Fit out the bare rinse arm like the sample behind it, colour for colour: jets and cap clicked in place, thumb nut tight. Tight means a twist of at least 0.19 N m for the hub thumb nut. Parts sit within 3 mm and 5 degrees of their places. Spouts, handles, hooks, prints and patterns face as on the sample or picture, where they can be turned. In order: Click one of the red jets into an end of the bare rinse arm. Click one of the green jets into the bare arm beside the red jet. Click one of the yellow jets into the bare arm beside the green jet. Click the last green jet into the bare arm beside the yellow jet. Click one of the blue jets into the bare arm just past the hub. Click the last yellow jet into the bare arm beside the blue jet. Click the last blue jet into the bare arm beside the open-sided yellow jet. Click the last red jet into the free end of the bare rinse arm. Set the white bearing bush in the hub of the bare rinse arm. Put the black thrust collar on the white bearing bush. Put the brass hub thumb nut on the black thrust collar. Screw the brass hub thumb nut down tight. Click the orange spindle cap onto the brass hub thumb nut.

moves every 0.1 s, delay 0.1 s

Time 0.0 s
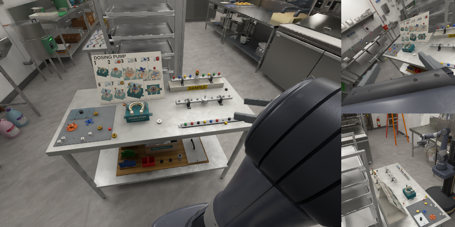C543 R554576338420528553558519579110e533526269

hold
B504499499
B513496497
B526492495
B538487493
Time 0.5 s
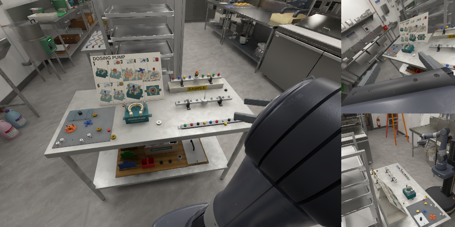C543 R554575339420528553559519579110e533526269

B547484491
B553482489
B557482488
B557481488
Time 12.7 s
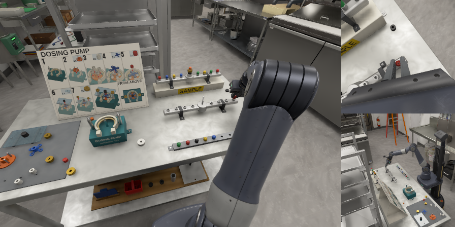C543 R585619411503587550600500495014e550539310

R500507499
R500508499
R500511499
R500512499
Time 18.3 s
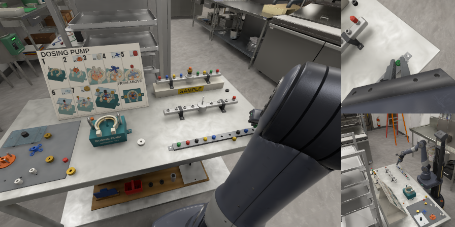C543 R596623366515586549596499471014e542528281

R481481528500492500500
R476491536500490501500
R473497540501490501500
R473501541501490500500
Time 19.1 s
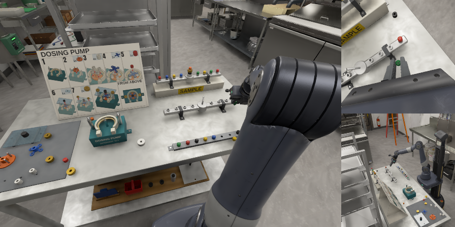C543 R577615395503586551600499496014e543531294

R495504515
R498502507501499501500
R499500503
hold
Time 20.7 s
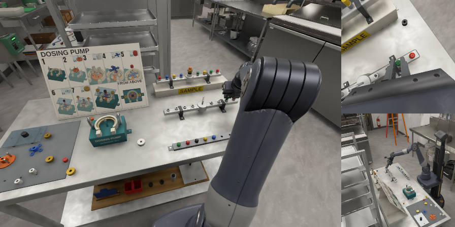C543 R574618408500586551600500500014e546536305

R500507499
R500507500
R500509499
R500511499
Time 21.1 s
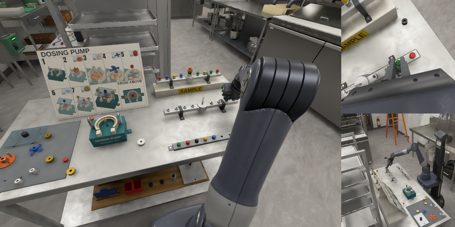C543 R574620409500585552600499500014e546536306

R500513499
R500509500
R500505500
R500502500
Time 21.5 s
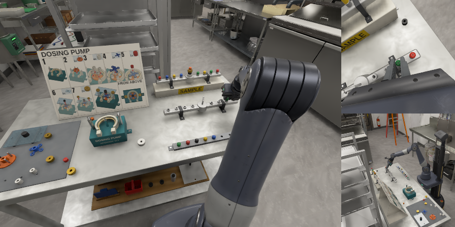C543 R574620409500585553600499500014e546536306

R500500500
R500499500
hold
hold
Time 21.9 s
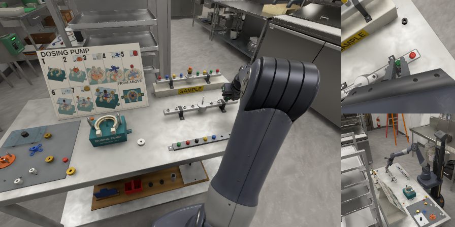C543 R574620408500586552600500500014e546536306

hold
R500498500500500500513
hold
R500499499
hold
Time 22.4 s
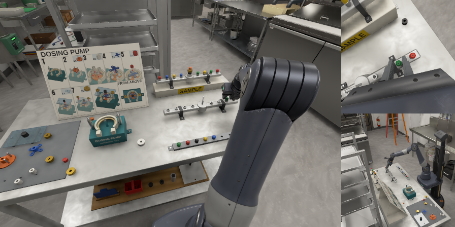C543 R574620409500586552600500500028e546536306

R500499498
R500493492
R500487484500501500500
R499486470500502500500
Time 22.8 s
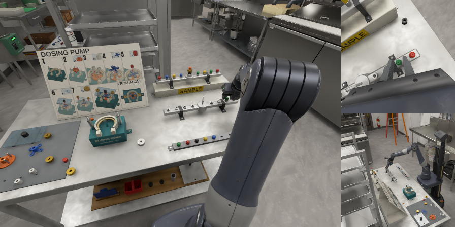C543 R574619407500586551600500500027e546535305

R497490459499502500500
R496495453499502500500
R496502451499503500500
R496506450499503500500
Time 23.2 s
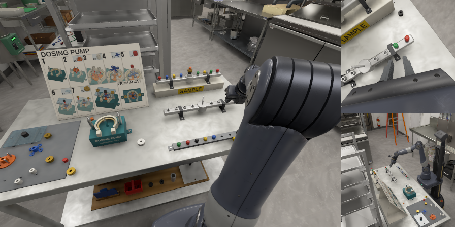C543 R573615391502586551600499498027e541530291

R496508450498503500500
R496509451498503500500
R496510452499503500500
R497510455499504500500
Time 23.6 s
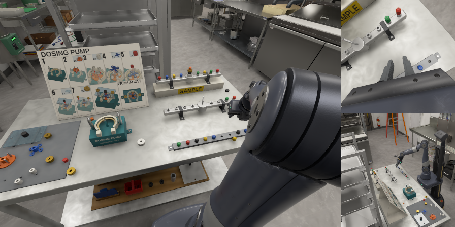C543 R571618369504587550600499493027e535526275

R497510460499504500500
R498508472499503500500
R499505483
R500502491499501500500
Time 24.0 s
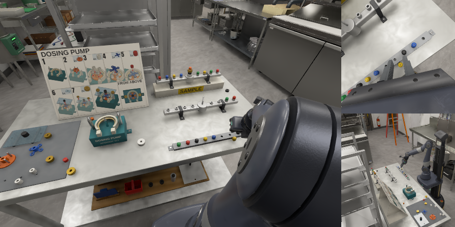C543 R570622353507587549599499487027e528526263

R500501496
hold
hold
R500505502
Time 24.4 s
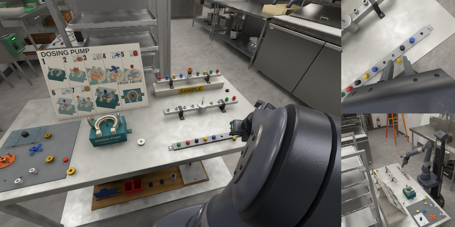C543 R570623350507587548599499486027e527526262

R500510503500500501500
R500514503
R501516503
R500515502
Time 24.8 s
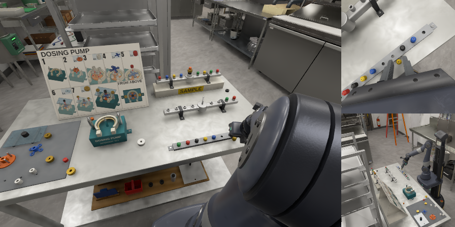C543 R570627351507587548599500486027e529526265

R500510501
R500505500
R500502500
hold
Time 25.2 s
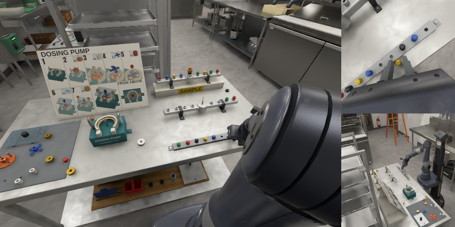C543 R570631351507587548599500486027e531526268

R500500500500500500472
hold
hold
hold
hold
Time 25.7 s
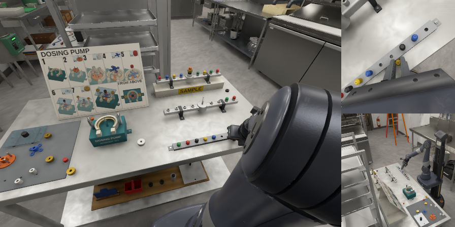C543 R570631351507587548599500486015e531526268

hold
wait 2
R500489504
R499479509500499500500
R497474522500496500500
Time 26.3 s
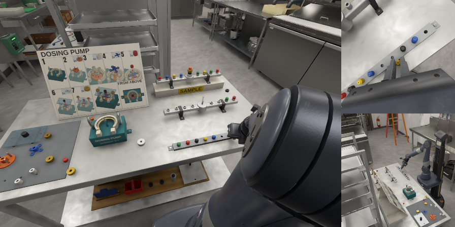C543 R570628353507587548599500487014e531526268

R495473537500494500500
R494478546500493501500
R494484549501493501500
R494488551501494500500
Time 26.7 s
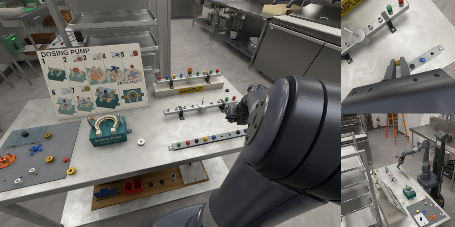C543 R568618369502588548600500495014e533526272

R494492552501494500500
R495496550501494500500
R495500546501496500500
R496502534500497500500
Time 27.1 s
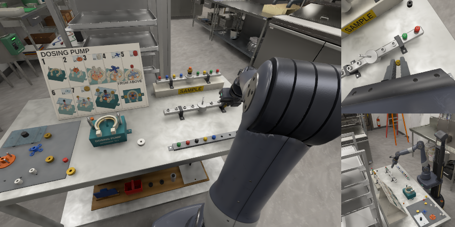C543 R565615392498587549600500504014e539529289

R498502523
R499501511501499500500
R500500504
hold
